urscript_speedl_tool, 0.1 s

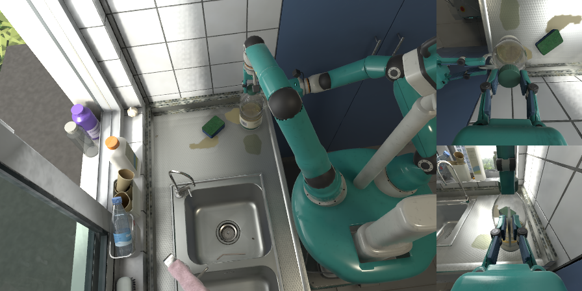R 144 1123 825, -97 21 -8, -8 0 100, 11. L 71 1072 819, 0 100 0, -100 0 -2, 40. Camera 2125, -5 88 47, 100 6 0

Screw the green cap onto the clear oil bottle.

speedl(in_tool([0.000, 0.000, 0.000, 0.00, 0.00, 0.00]), a=5) # right
rq_move(255) # right
speedl(in_tool([-0.002, -0.003, 0.004, 0.01, 0.00, 2.14]), a=5) # left
rq_move(174) # left
